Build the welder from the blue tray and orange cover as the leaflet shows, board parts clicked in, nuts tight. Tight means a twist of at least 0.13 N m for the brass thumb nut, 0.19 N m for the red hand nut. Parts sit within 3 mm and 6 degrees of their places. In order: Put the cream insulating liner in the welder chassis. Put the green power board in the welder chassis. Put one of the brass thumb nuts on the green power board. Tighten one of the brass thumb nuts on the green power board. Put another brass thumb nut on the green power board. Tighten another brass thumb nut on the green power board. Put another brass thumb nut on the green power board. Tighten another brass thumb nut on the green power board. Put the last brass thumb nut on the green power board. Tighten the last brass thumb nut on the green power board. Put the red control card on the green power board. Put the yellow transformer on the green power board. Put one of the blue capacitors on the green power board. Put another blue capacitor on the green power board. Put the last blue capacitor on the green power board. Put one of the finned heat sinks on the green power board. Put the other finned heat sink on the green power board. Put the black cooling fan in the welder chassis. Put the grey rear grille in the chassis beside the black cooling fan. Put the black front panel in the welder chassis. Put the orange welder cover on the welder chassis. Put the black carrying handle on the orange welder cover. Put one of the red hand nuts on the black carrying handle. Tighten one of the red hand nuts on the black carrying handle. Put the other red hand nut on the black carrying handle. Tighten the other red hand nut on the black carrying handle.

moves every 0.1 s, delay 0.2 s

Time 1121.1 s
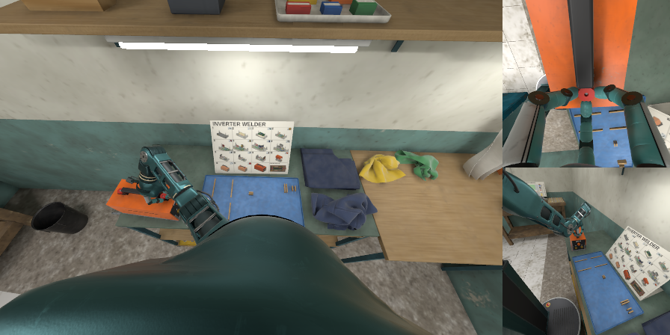C558 R404676320501600500571500570019t500478651i519511651m492505648e461625287

R500500498500506500500t500500499i500500499
R501500501500478500500t500499500i501500500m499501499
R502500504500457500500t500499500
R501500506500448500500
R500500506500450501500
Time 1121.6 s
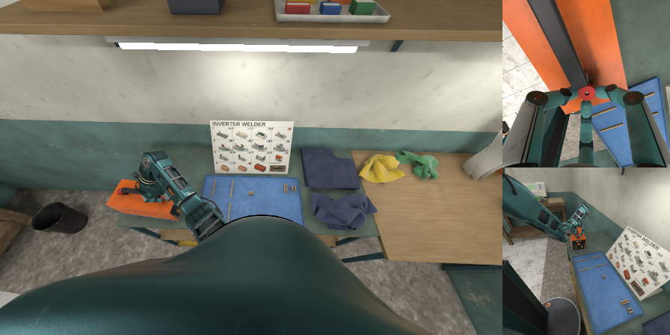C558 R404676320501600500580500560021t500477651i521512652m492505648e464630283

R499499503499469501500
hold
R501499500500499500500
R501499500
Rt500500501i499499501m491505505
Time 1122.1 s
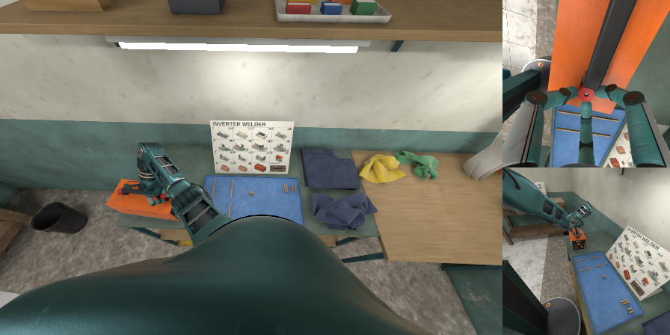C558 R404676321500600499534501594023t500476651i521512652m491505648e456618291

R500500500i498499500m495503504
R501500500500505500500t500504499i493496497m500500501
R501500498500525499500m505497498
R500500496501544499500t500505498i493496497m506496497
R500499495501552500500
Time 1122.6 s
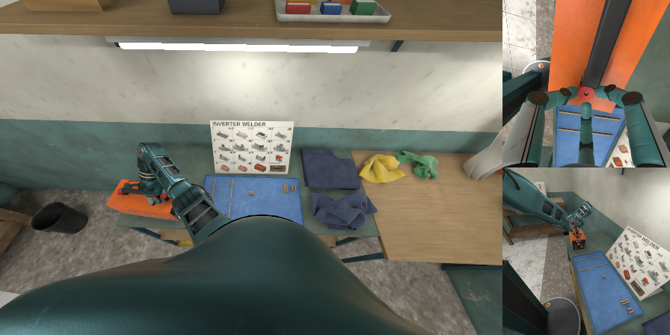C558 R404676322500600499541501591024t500477652i519511652m487508651e457619291

R499499495500550501500i495497498m502499499
R499500497500530501500t500501500i499499500m499501501
R499500499500505500500t500499500i501500500m497502501
R501500502500478500500t500498500i501501500m496502501
R502500505500456500500t500498500i502501500m496502501
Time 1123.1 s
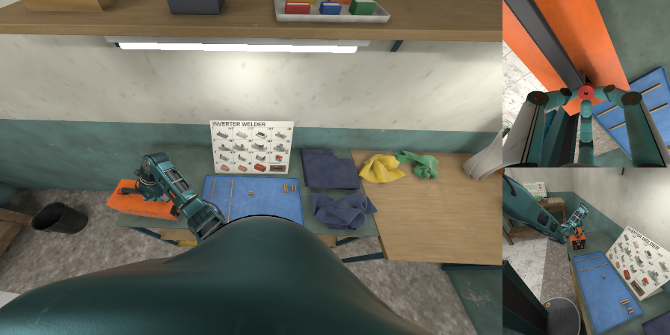C558 R404676320500600500592500540021t500477652i519511652m491505649e465632281

R501500506500447500500
R500500505500450500500t500502501i499500501m494504503
R500500502499470500500t500502500i498499500m498501501
R500499500499495500500t500507498i491495497m505497498
R500499498500523500500t500512495i485491493m515491493
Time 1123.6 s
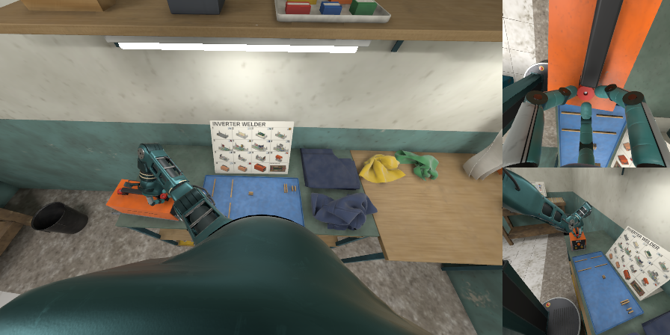C558 R404676322500600500537500593027t500476653i521512652m485509651e458621290

R500499496500544500500t500508496i489494495m510494495
R500499494500552500500t500508497
R499499495500550500500t500506498i493496497m502499500
R499499497500530501500t500502499i497499499m501500500
R500499499500505501500t500499500i501500500m499500500
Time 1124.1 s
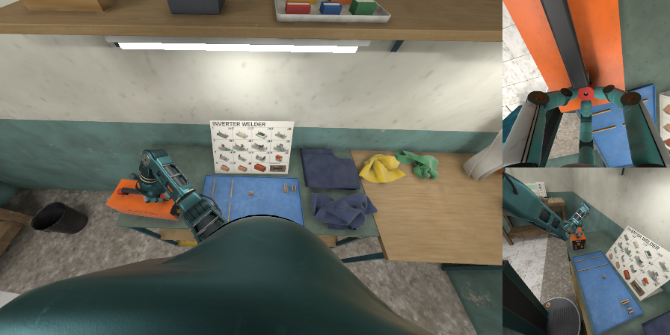C558 R404676320501600499584500554017t500478652i518511652m493504648e463628285

R501500502501478500500m499501500
R502500504501457500500t500498500i501501500m498501500
R501500506500448500500t500498500i502501500m497502500
R500500505500450500500t500501500i499499500m495503503
R500499502499470500500t500506498i493496497m497501501
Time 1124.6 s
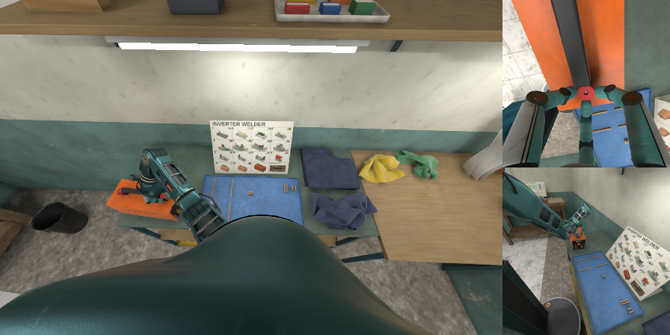C558 R404676321500600500566500575022t500475652i520512652m492505649e462628285

R500499500499495500500t500511496i487492494m504497497
R500499498500522500500t500511496i487492494m511494495
R501499496501543500500t500507497i490494495m508496497
R500499495500552500500t500507497m504498499
R498499495500550500500t500506498i493496497m502499499
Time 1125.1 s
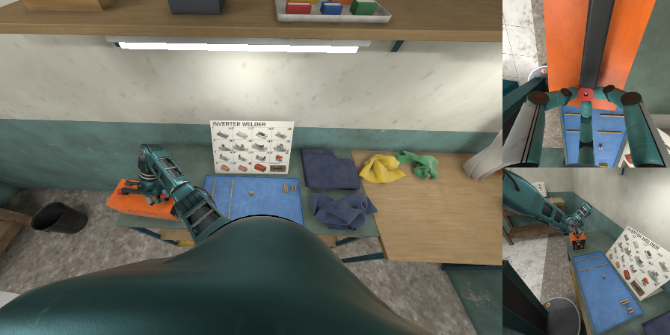C558 R404676321500600500556500583017t500478652i518510651m493504648e459622290

R498499497500531500500t500502499i497498499m500500499
R500499499500506501500t500499500i501500500m499500500
R501500502500478501500t500499500m499501500
R502500504501456500500t500498500i501501500m498501500
R501500506501447500500t500498500i502501500m498501500
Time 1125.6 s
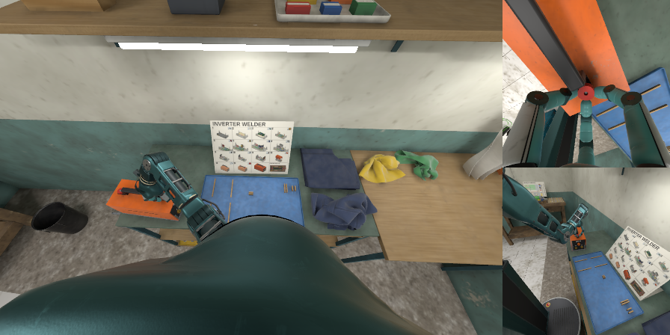C558 R404676320500600499589500545020t500476652i519511652m493504648e465631281

R500500505500450500500t500501500i499500500m495503504
R500499503499470500500t500506499i494496498m497502502
R500499500499495500500t500510497i488493495m503498498
R501500498500523500500t500512495i485491492m513493492
R501500495500544500500i486492493m512493494
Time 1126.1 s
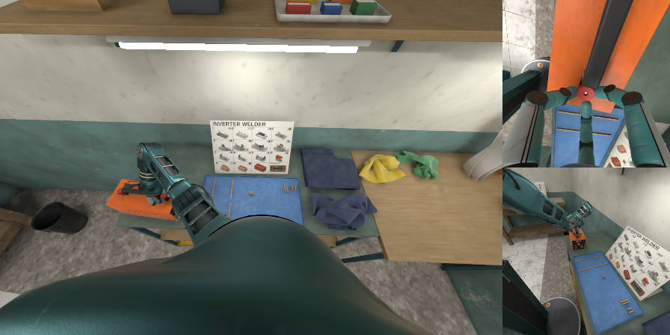C558 R404676322500600500535500594023t500476652i519511652m489507651e457619291

R500499494500552500500m508496497
R498499495500550500500t500508497i490494495m504498498
R498499497500530500500t500503499i496498499m501499499
R500499499500506501500t500499500i501500500m499500499
R501500502500478500500t500499500m499501499
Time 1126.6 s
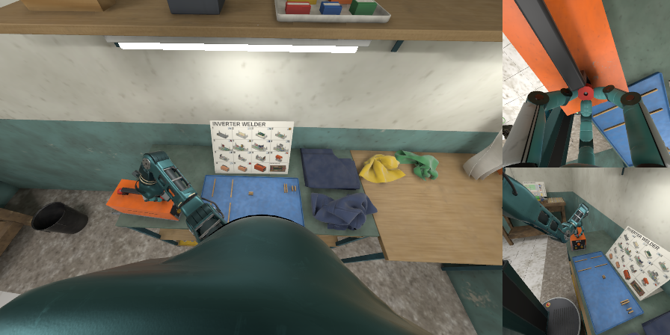C558 R404676320500600499591500542017t500478652i518510651m494504648e465631282

R502500504501456500500t500498499i501501499m498501499
R501500506500448500500t500498500m498501500
R500500505500450500500t500501500i499499500m494503504
R499499503499470500500t500507499i492496498m498501502
R500499500499495500500t500512496i487492494m505497497
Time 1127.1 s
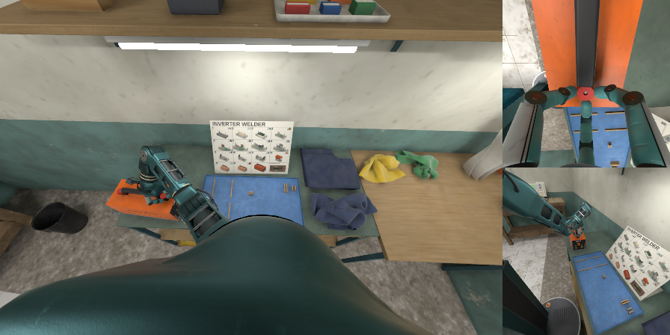C558 R404676321500600500550500586022t500475652i520511651m491505648e460624288

R501499498500522500500t500512495i485492493m512493494
R501499495501544500500t500512495
R500499494500553500500i486492493m507496497
R498499495500550500500t500507497i491495496m503498499
R498499497500530501500t500502499i497498498m501500499
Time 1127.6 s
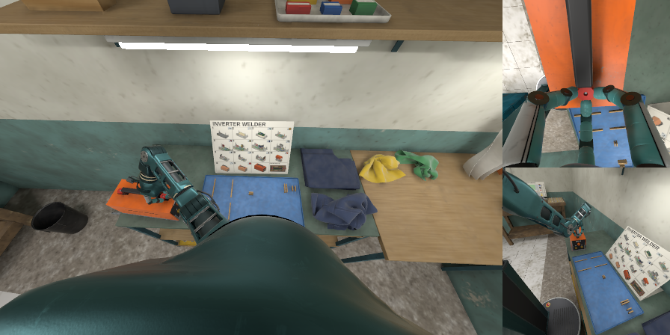C558 R404676321501600500572500569017t500478652i518510651m494504648e461625287

R500499499500505501500t500499500i500500499m499500500
R501500502500478500500t500498500i501500500m499501499
R502500504501457500500t500498500i501500500m498501500
R501500506501448500500t500498500i501501500m498501500
R500500506500450500500
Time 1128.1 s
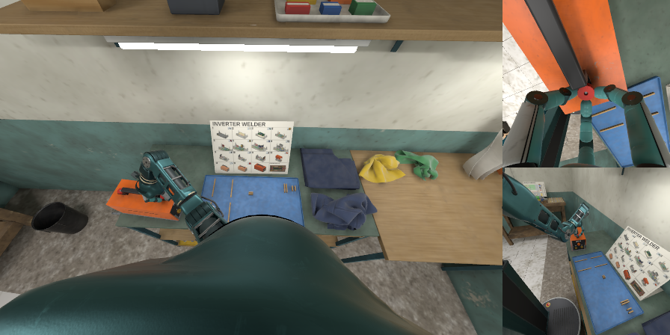C558 R404676320500600500580500560020t500476652i519511651m493504648e464630283

R499499502499469500500
R500499500499489500500i499500500
Ri500500501m493504502
Rt500501500
hold
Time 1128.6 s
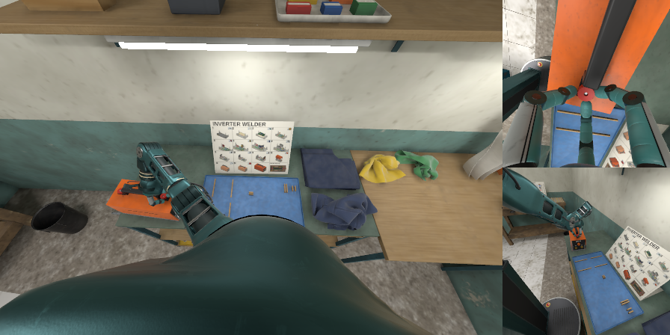C558 R404676322500600499534501594023t500474652i520512651m491505648e456618291

Ri500500499
Rt500501500
R500501501
Rm498501500
hold
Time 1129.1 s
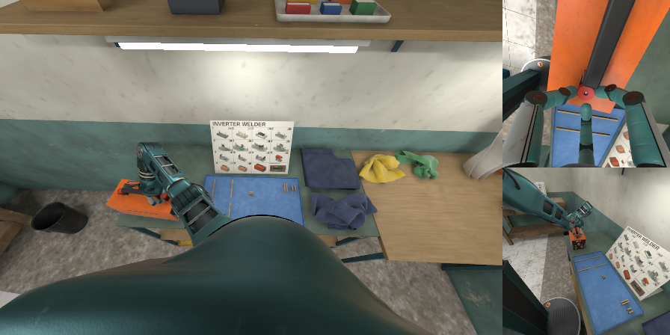C558 R404676322500600499534501594028t500475652i521512651m484509650e456618291

hold
R500500500500501500500t500503500i498499501m498501502
R500500500500505500500t500499500
R500500498500524500500t500499500i501501501m497502502
R499500496500544500500t500503499i497498499m503498499
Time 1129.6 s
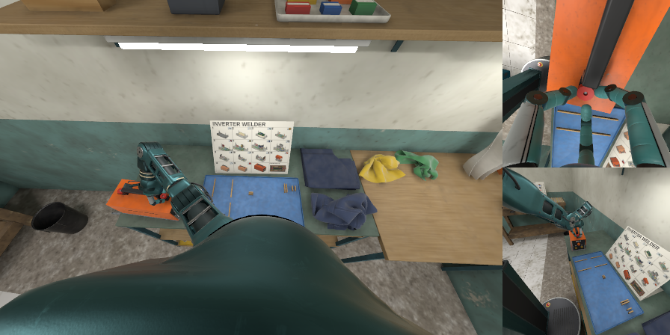C558 R404676322500600499535501594029t500476652i520512652m482511651e456618292

R499500494500552500500t500508497i493496496m508496496
R498499494500550500500t500510497i490494495m510494495
R499499497500530500500t500506498i494497497m504498498
R500499500500505501500t500501500i500500499m495503502
R501500502501478500500t500497501i503502501m489506504
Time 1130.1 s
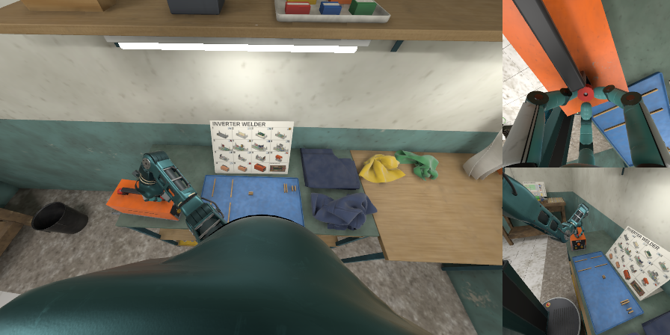C558 R403676320500600499591500541022t500477652i518511651m488507648e464630283

R502500504501456500500i504502502
R502500506500447500500t500497500
R501500506499450500500t500501500i499499501m501499501
R500499503499470500500t500503499i497498499m502499500
R499499500500495500500t500508497i491495496m508496497
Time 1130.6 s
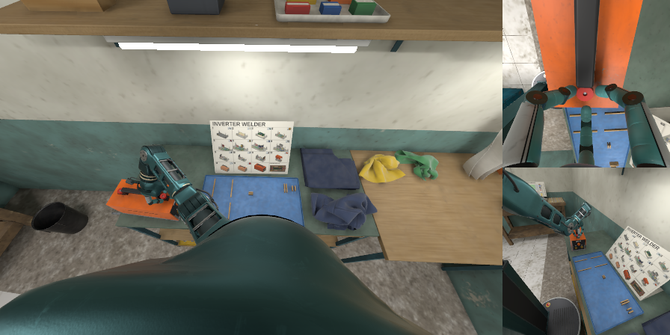C558 R404676322500600500550500587035t500474653i522513653m479512652e460624288

R500499497500523500500t500512495i487492493m512493494
R501499496500544500500t500514495i486492493m514492493
R500499495500552500500t500508497i491495496m504497498
R499499495500550500500t500507498i493496497m501500500
R499499497500531501500t500502499i497499499m497502501
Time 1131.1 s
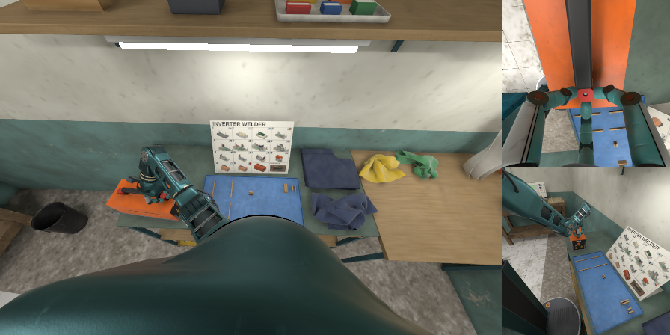C558 R404676321501600500571500570019t500477652i518510651m492505647e461625288

R500499499500506501500t500499500i500500499m497502501
R501500502500478500500t500498499i501500499m496502501
R502500505501457500500
R501500506500448500500
R500500505500450500500t500498501i500500501m494503504
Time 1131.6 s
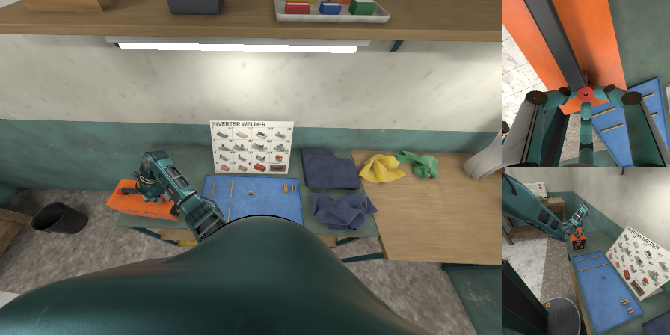C558 R403676320500600499585500553024t500475652i519511651m488507648e464630284

R500499503500470500500t500501500i499500500m496502503
R500499500499495500500t500506498i493496497m503498499
R500499498500523500500t500513496i486492494m512493494
R500499496500544500500t500512495i486492493m513493493
R500499495500552500500t500512496m509495496
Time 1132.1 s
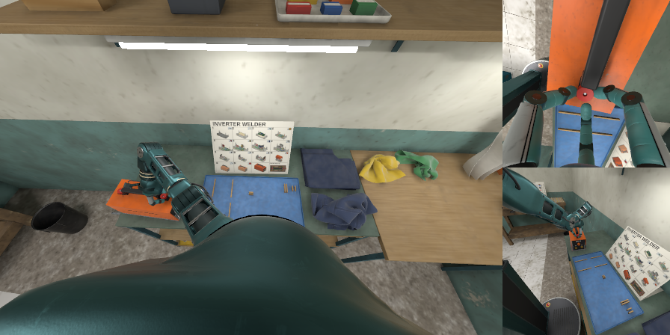C558 R404676322500600499537501593027t500475652i518511651m484509651e457619291

R499499495500550500500t500509497i490494496m504498499
R498499496500530501500t500503499i497498499m501500500
R499500499500505501500t500499500i501500500m498501500
R501500502500478500500t500498500m498501500
R502500504501456500500i500500499m498501500
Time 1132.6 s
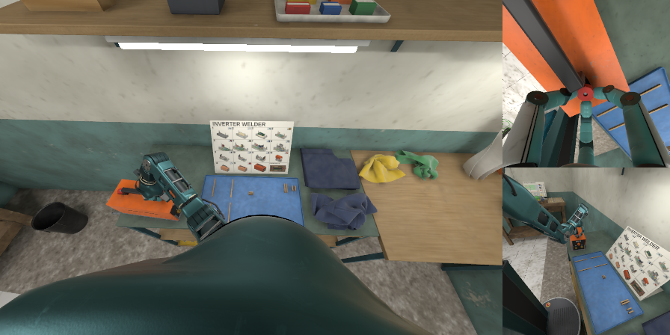C558 R403676320500600499592500540019t500477652i518510652m492505648e465631282

R501500506500447500500
R500500505499450500500i502501501m492504505
R500499502499470500500t500505499i496497499m499501502
R500499500500495500500t500510497i489494496m506497498
R500500498501523500500t500510496i487493494m510494495
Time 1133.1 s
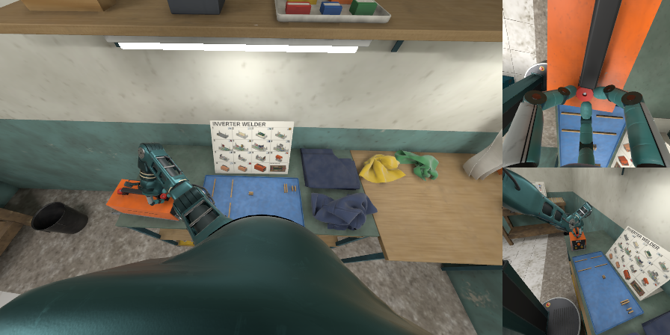C558 R404676322500600499537501593025t500474652i519511651m487507650e458620291

R501500496500544500500t500509496
R500499495500552500500t500511496i487493494m506496497
R498499495500550500500t500509497i490494495m505497498
R498499497500530501500t500503499i497498499m501499499
R499499499500505501500t500499500i501500500m499500500
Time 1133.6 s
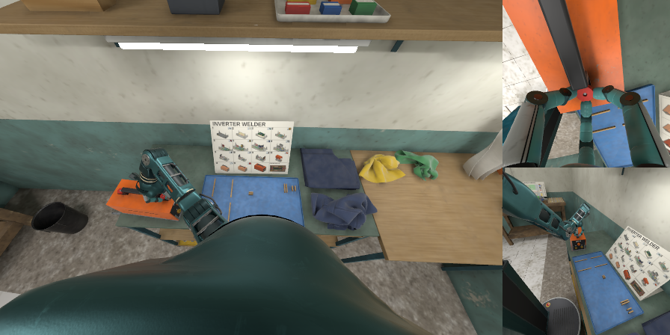C558 R404676320501600500584499554018t500477652i517510651m492504648e463628285

R501500502500478500500t500498500i501501500m498501500
R501500504500457500500t500498500m498501500
R501500506500448500500
R500500505500450500500t500501500m496503503
R500499502500470500500t500507498i493496497m502499500
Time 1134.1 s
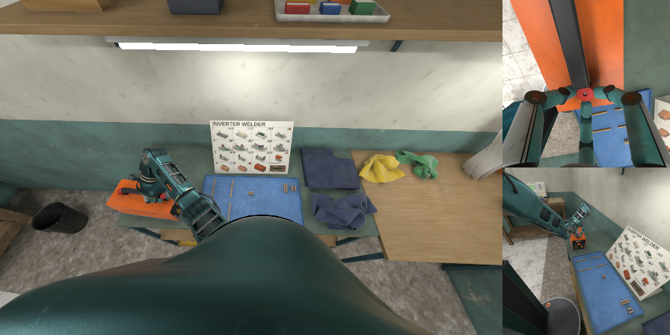C558 R404676321500600500574500568022t500474652i519511652m491505648e462627286

R500499500500494500500t500512496i487493494m509495496
R501500498500522500500
R501500496500544500500t500510496i488493494
R500499495500553500500t500508497i491495496m503498499
R498499495500550500500t500506498i492496497
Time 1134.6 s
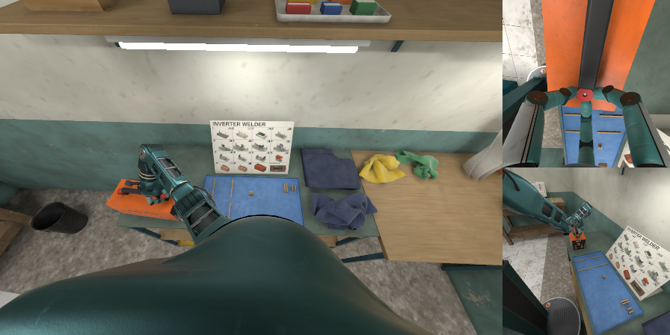C558 R404676322500600500556500583018t500476652i517510651m492504648e458621290

R498499497500530501500t500502499i497498499m501499499
R499500499500505501500t500499500i500500499m500500499
R501500502500478500500t500498500i501500499m499500499
R502500504500457500500t500498500i501501500m498501500
R501500506500447500500i501501500m498501500
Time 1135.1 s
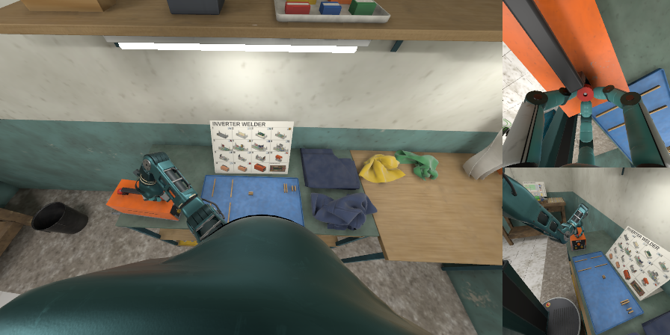C558 R403676320500600500589500545020t500475652i518510651m492505649e465631282

R500500505500450500500t500499500
R499499502499469500500
hold
R501499500500498500500t500501500i501501501m492505502
Rt500502500m491505503
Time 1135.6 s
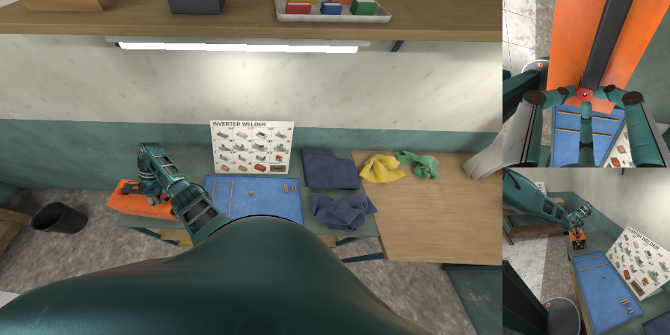C558 R404676322500600499534501594024t500473652i519511651m490506649e456618291

hold
R500500500500501500500i499499501m497502503
R500500500500502500500t500504500
R500501500500506500500t500503499i496498498m503498499
R500501498501524500500t500507497i490494495m510494495
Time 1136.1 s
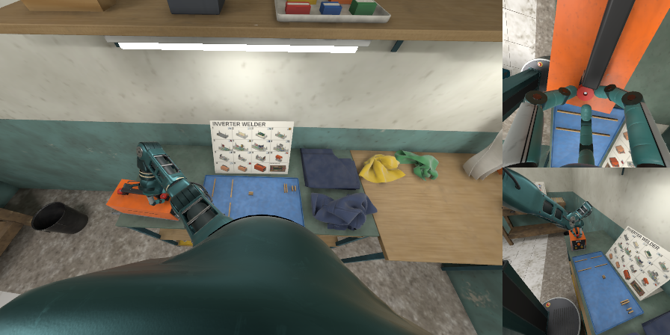C558 R404676322500600499534501594030t500475652i520512652m481511652e456618292

R500500496501543500500t500508496i489494494m511494494
R499499495500552500500t500509496i489494495m509495495
R498499496499550500500t500507498i492495496m504498498
R498499497500530501500t500502499i497498499m498501501
R500499499501505501500t500499500i501500500m495503502
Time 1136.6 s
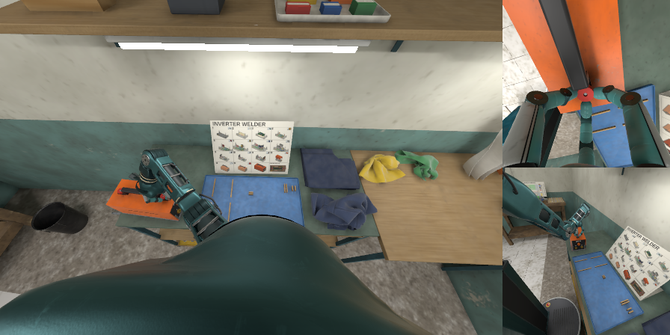C558 R404676321501600500578500562019t500477651i517510651m491505647e463628285

R501500502500478500500t500498500i501501500m495503502
R501500505500457500500m496503502
R501500506500448500500
R501500505500450500500t500498501i499500501m495503503
R500499503499470500500t500503499i496498498m500500501
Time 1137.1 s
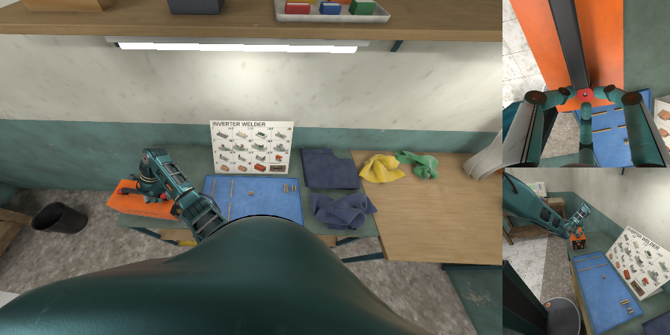C558 R404676321500600500567500575026t500474652i519511652m487508649e462627286

R500499500499495500500t500509497i490494496m507496497
R501500498500522500500t500513495i485492492m514492493
R501500496501543500500t500510496i489494495m509495495
R500499495500552500500t500511496i488493494m506497497
R498499494500550500500t500509497i491495496m504498498
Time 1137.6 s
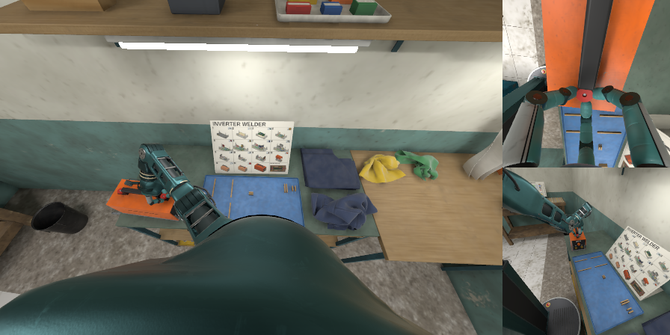C558 R404676322500600499549500587019t500476652i516509651m491505648e458621290

R498499496500531500500t500503499i497498498m501499499
R499499499500506501500t500499500i500500499m499500500
R501500502500477500500t500498500i500500499m499501500
R502500504500456500500t500498500i500500499m498501500
R501500506500448500500
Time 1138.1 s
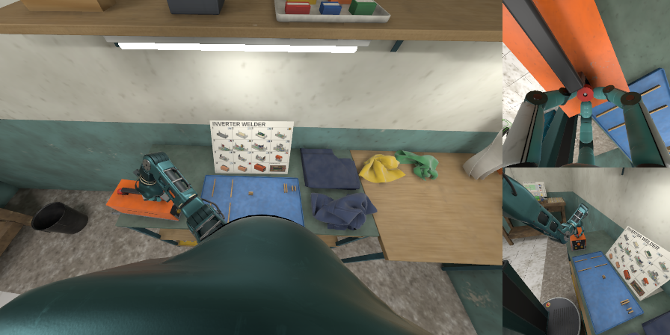C558 R403676320500600500591500541020t500476652i518510651m491505648e465631282

R500500505500450500500t500501500i501500501m495503504
R499499502499470500500t500507498i495497499m501499501
R500499500499495500500t500512496i489493495m508495497
R501500498500522500500t500512495i486492493m512493493
R501500496501544500500t500512495i486492493
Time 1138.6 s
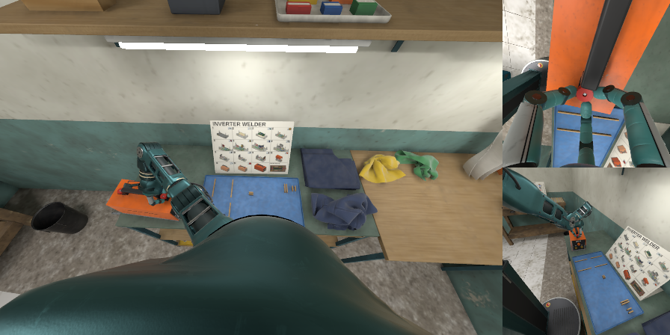C558 R404676322500600499536501593022t500475652i517510651m489506650e456618291

R500499495500553500500m508496496
R498499495500550500500t500509497i490494495m505497497
R498499497500530501500t500503499i496498498m502499499
R499499499500505501500t500499500i501500500m499500500
R501500502500478500500t500498500m499501500
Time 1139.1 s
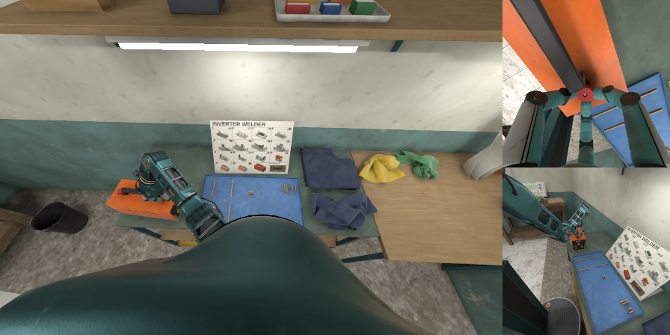C558 R403676320501600500591500542018t500477651i517510651m492504649e464630283

R501500504500456500500t500498500i501501500m498501500
R500500506500447500500
R500500505500450500500t500501500m496502503
R500499502500470500500t500506499i493496498m503498500
R501499500500495500500t500511496i487493494m509495495
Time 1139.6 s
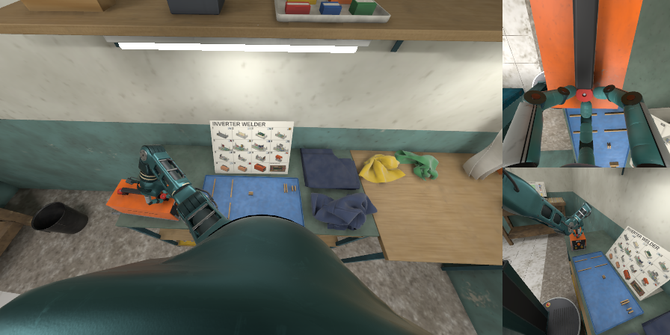C558 R404676322500600500550500587023t500473652i519511651m490506649e459623289

R501499498500523500500
R501499496500544500500t500508497i491495496m506497497
R500499495500552500500m505497498
R498499495500550500500t500507498i493496497m504498498
R498499496500530501500t500502499i497498499m501499499
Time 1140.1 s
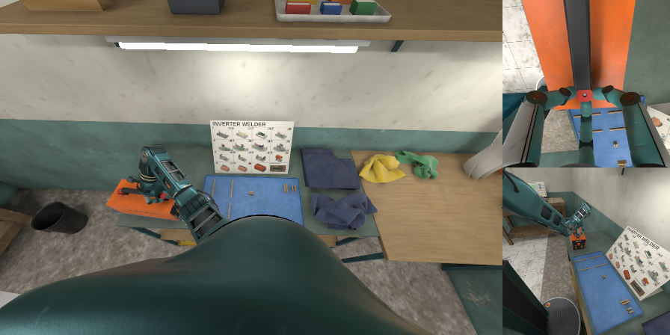C558 R404676321501600500572500570018t500476652i517510651m492505649e460625287

R499499499500505501500t500499500i500500499m500500499
R501500502500478500500i500500499m499501499
R501500504500457500500t500498500i501501500m498501500
R501500506500448500500i501500500
R500500505500450500500t500501500i501501501m496502503
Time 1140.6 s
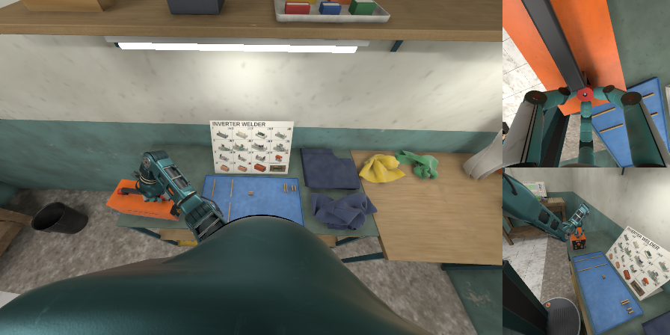C558 R403676321500600500580500560021t500474652i518510651m491505649e464630283

R500499503499469500500t500506498i495497498m502499500
R500499500499494500500t500511496i489494495m508495496
R501499498500523500500t500513495i486492493m512493492
R501499496501544500500t500510496i490494495m507496495
R500499495500552500500m507496496
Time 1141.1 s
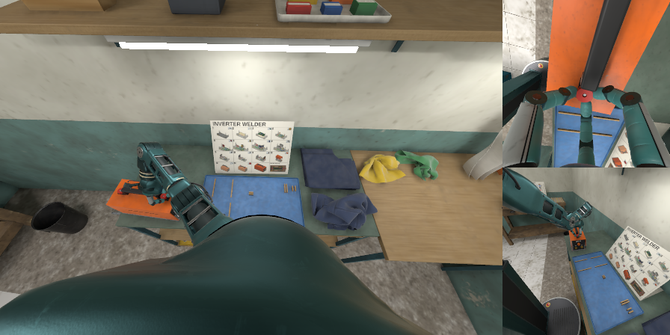C558 R404676322500600499537501593020t500475651i517510651m491505650e456618292

R498499495500550500500t500508497i492495496m505497497
R498499496500530501500t500503499i497498499m502499499
R499499498500505501500t500499500i501500500m500500499
R501499502500478500500t500498500m499501500
R502500504500457500500t500498500i501500499
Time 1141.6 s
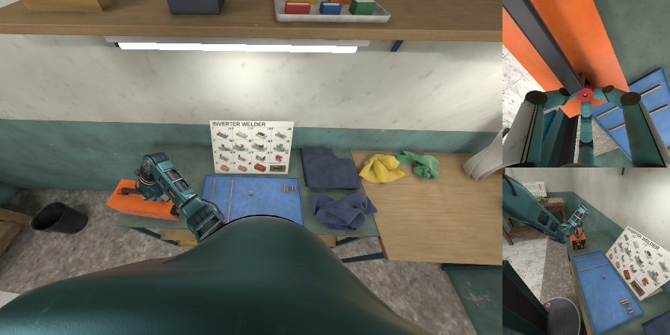C558 R403676320500600500592500540019t500476651i517510651m492505649e465631282

R501500506500447500500m499501500
R500500505500449500500
R499499502499469500500
R500499500
R501499500500499500500
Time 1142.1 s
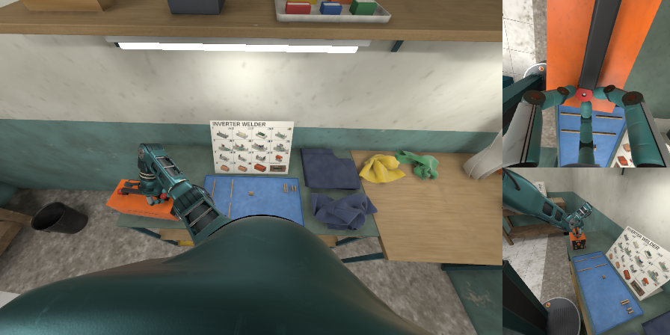C558 R404676322500600500537500593023t500473652i518511650m490506649e457620290

hold
Rt500501501i502501502m491505504
R500501500500501500500t500503501i500500502
R500501500500505500500
R500500498500524500500t500501500i501500501m500500501
